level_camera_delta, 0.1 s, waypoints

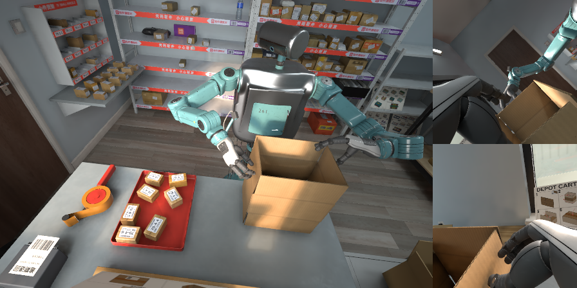R 153 509 466, 81 59 -9, -11 0 -99, 30, tips 15 24 124, 21 69 126, 4 69 126. L 418 458 493, -62 78 7, 77 63 -9, 96, tips 15 13 123, 21 -106 124, 4 -106 125. Base. Camera 797, 4 66 75, 100 -6 0

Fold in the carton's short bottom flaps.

R525503497502500508499t500500500i500500500 L467510504499500492500t500500501i500501500m500500500 B500500500
